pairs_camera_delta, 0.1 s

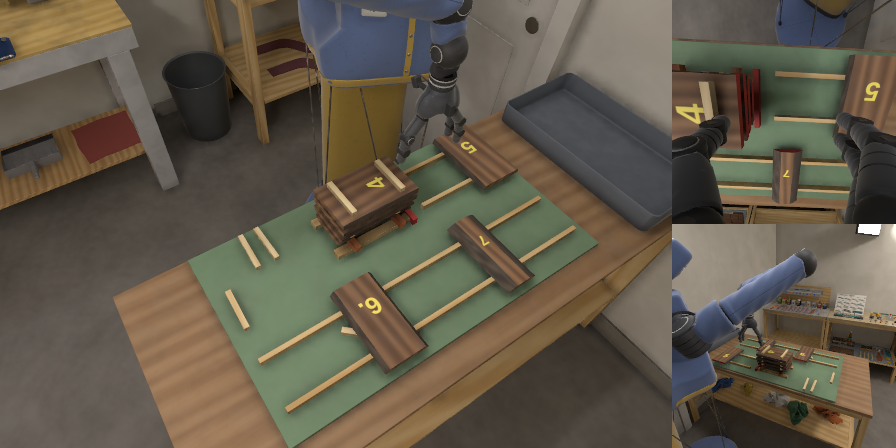R 229 -198 1195, -1 61 79, 85 -42 33, 141, tips 0 -83 177, 15 79 179, -15 81 178. Base. Camera 1032, 1 -60 -80

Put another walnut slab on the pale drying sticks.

position x=+48 y=-12 z=+38 rotation rx=+0.2 ry=+0.4 rz=-0.3 grip=+8 thumb thumb_x=+0 thumb_y=-4 thumb_z=+0 index index_x=+0 index_y=+5 index_z=+0 middle middle_x=+0 middle_y=+4 middle_z=+0 | base forward=+0 left=+0 turn_left=+0.0
